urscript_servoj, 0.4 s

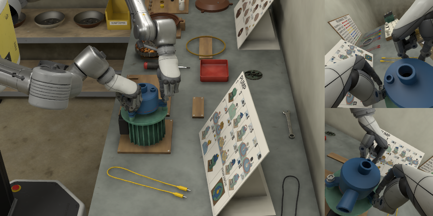R joints 87 57 -103 137 37 -76 123, 557 -111 174, 2 11 -99, 99 -16 0, 4, tips 16 36 134, 18 64 135, 7 48 68, -11 46 61. L joints 96 36 -98 90 113 -32 -5, 667 -48 173, -12 -3 -99, -36 93 1, 4, tips 16 -36 134, 18 -65 135, 7 -47 72, -11 -45 63. Torso joints 723. Base. Camera 798 -1569 1246, -7 80 -59, 100 6 -4
servoj([1.5232, 0.9998, -1.7906, 2.3839, 0.6463, -1.3183, 2.1493]) # right
rq_move(245) # right
set_thumb([0.016, 0.036, 0.134]) # right
set_index([0.018, 0.064, 0.135]) # right
set_middle([0.007, 0.048, 0.068]) # right
set_ring([-0.011, 0.046, 0.061]) # right
servoj([1.6743, 0.6341, -1.7102, 1.5670, 1.9660, -0.5533, -0.0943]) # left
rq_move(245) # left
set_thumb([0.016, -0.036, 0.134]) # left
set_index([0.018, -0.065, 0.135]) # left
set_middle([0.007, -0.047, 0.072]) # left
set_ring([-0.011, -0.045, 0.063]) # left
set_torso([0.723])
set_base([0.000, 0.000, 0.0000])

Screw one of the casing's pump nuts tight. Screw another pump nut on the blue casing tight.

servoj([1.5078, 1.0634, -1.7973, 2.3713, 0.5939, -1.1435, 1.9651]) # right
rq_move(250) # right
set_thumb([0.016, 0.038, 0.133]) # right
set_index([0.018, 0.063, 0.135]) # right
servoj([1.8101, 0.6259, -1.9459, 1.6702, 1.8015, -0.3214, 0.3140]) # left
rq_move(247) # left
set_index([0.018, -0.064, 0.135]) # left
set_middle([0.007, -0.047, 0.071]) # left
